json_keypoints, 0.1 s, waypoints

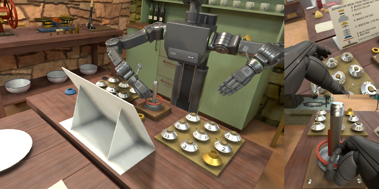R 444 -28 834, -54 30 -79, 50 86 -2, 0, tips 15 30 91, 16 44 92, 6 37 57, -8 35 50, -18 34 46. L 472 331 1012, -9 -49 -87, -98 17 0, 81, tips 13 10 103, 18 -89 104, 3 -90 105, -11 -90 102, -24 -88 86. Base. Camera 1342 441 1346, -78 -45 -45, -53 84 8
{"right": {"points": [508.7, -63.9, 928.7, 438.8, -37.1, 834.4, 448.9, -19.8, 834.0], "thumb": [14.6, 29.5, 90.6], "index": [15.8, 44.0, 91.9], "middle": [5.5, 36.6, 56.9], "ring": [-8.0, 35.2, 50.2], "little": [-18.1, 33.7, 46.0]}, "left": {"points": [482.6, 390.2, 1115.8, 422.5, 339.9, 1011.9, 521.5, 322.3, 1011.8], "thumb": [12.7, 10.3, 103.3], "index": [17.7, -89.0, 104.3], "middle": [3.3, -89.5, 105.3], "ring": [-10.5, -90.1, 102.1], "little": [-23.7, -87.9, 85.7]}, "base": [0.0, 0.0, 0.000]}

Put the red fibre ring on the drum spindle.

{"right": {"points": [507.9, -66.6, 921.6, 440.8, -35.9, 826.5, 450.8, -18.6, 827.1], "thumb": [15.0, 32.4, 89.1], "index": [16.2, 41.1, 90.9], "middle": [5.4, 36.6, 57.5], "ring": [-8.1, 34.8, 50.5], "little": [-17.7, 33.7, 45.5]}, "left": {"points": [483.5, 389.5, 1115.2, 423.4, 339.2, 1011.3, 522.4, 321.7, 1011.2]}, "base": [-0.2, 0.3, 0.000]}
